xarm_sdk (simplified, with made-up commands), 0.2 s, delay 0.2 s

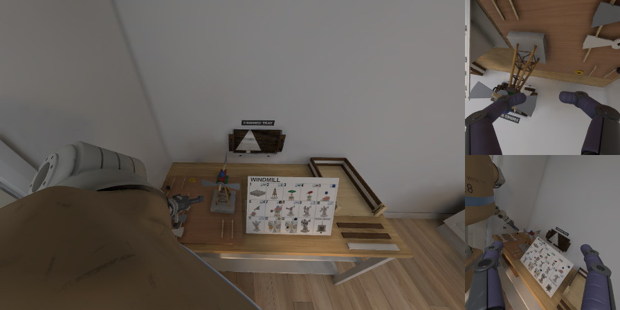R 382 -260 546, 5 100 -7, 95 -3 30, 126, tips 0 -74 146, 0 74 147. L 211 478 212, 70 31 -64, -59 76 -27, 49, tips 0 33 130, 0 -32 131. Base. Head 48 41. Camera 68 61 814, 51 56 -66, 74 -67 0
right.set_servo_cartesian([382.2, -259.9, 545.9, 103.2, -72.3, 164.7])
right.set_gripper_position(850)
right.move_thumb(0.0, -74.4, 146.1)
right.move_index(0.0, 73.6, 146.7)
left.set_servo_cartesian([210.5, 478.0, 211.9, -156.8, 46.0, -125.3])
left.set_gripper_position(327)
left.move_thumb(0.0, 32.9, 129.7)
left.move_index(0.0, -32.2, 130.7)
base.move(0.0, 0.0, 0.0)
head.move(48.0, 40.9)

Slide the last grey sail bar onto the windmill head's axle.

right.set_servo_cartesian([382.3, -259.8, 546.0, 103.4, -72.3, 164.5])
left.set_servo_cartesian([187.6, 510.8, 170.6, -190.0, 37.1, -156.5])
left.move_index(0.0, -32.3, 130.6)
